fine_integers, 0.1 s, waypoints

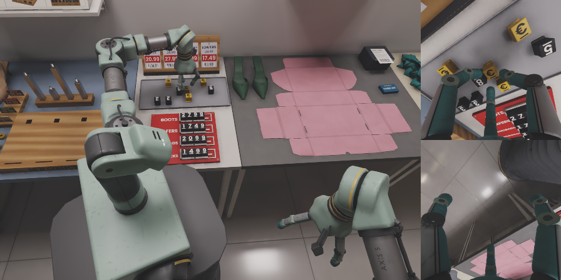R 413 -184 255, 0 0 -100, 0 100 0, 142, tips 0 -82 147, 71 41 147, -71 41 147. L 356 612 60, 0 0 -100, 95 -30 0, 36, tips 0 26 146, 23 -13 146, -22 -13 147. Base. Camera 76 -242 915, 25 50 -83, 92 -39 4
41252,-18444,25475,2,-31392,7,14210,0,-8181,14668,7068,4080,14675,-7069,4079,14675,35595,61168,5988,-25359,-18541,91,3571,0,2556,14642,2273,-1300,14634,-2212,-1333,14664,0,0,0

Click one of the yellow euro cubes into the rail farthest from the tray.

41213,-18435,25497,2,-31404,-9,14210,0,-8180,14669,7067,4080,14675,-7068,4078,14675,35626,61245,3280,-25410,-18466,29,3557,0,2565,14640,2193,-1278,14588,-2196,-1336,14669,-7,22,-6
